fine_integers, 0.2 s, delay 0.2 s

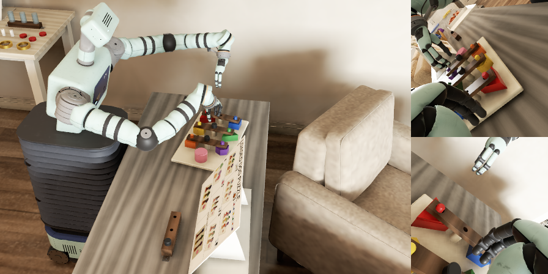R 606 41 126, 1 3 -100, 40 92 3, 38, tips 12 14 104, 18 66 105, 3 65 105. L 593 321 126, 0 0 -100, -1 100 0, 42, tips 12 -12 104, 18 -66 105, 3 -67 106. Base. Camera 814 -1521 1260, -12 78 -62, 99 16 1
60624,4083,12644,6385,30712,434,3816,1233,1428,10421,1809,6553,10547,260,6455,10549,59335,32075,12554,-152,31401,-61,4235,1227,-1152,10449,1799,-6632,10543,325,-6662,10579,0,0,0

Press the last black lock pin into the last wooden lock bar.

61088,-5128,16747,8047,30334,440,3994,1243,1262,10417,1806,6548,10543,266,6551,10545,59332,32013,12560,-151,31402,-39,4275,1235,-1099,10450,1796,-6649,10543,323,-6650,10579,-3,10,5
